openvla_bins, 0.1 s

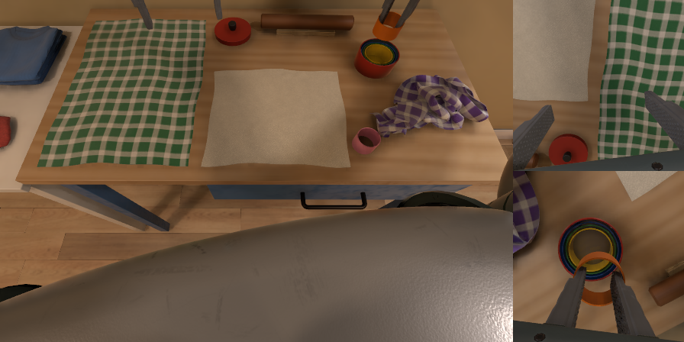R 341 -377 611, 1 39 92, -74 -62 27, 35. L -145 -310 473, 0 41 91, -98 20 -9, 128. Base. Head -13 66. Camera 1350, 0 -40 -92

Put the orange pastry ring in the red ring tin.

128 135 133 128 128 130 80 128 128 128 128 128 128 255 128 128 128 128 128
